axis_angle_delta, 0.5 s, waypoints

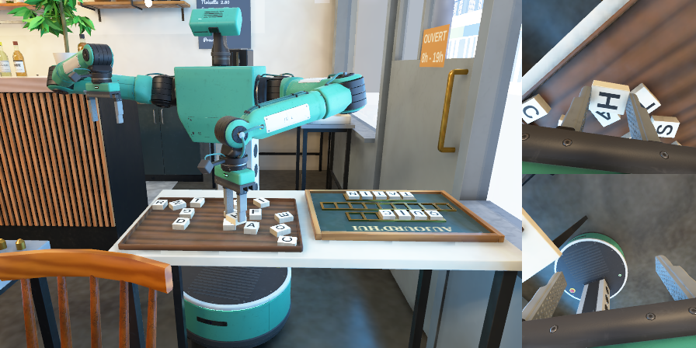R 387 -300 254, 0 0 -100, -18 -98 0, 110. L 651 254 70, 1 1 -100, -59 -81 -1, 43. Base. Camera 1423 529 429, -92 -25 -30, -26 97 -1

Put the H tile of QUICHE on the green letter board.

right position: 0.0 0.1 0.0
left position: -9.1 16.0 0.3; rotation: 0.02 0.03 -1.00 19.4; gripper: 3.4
base: 0.0 0.0 0.0
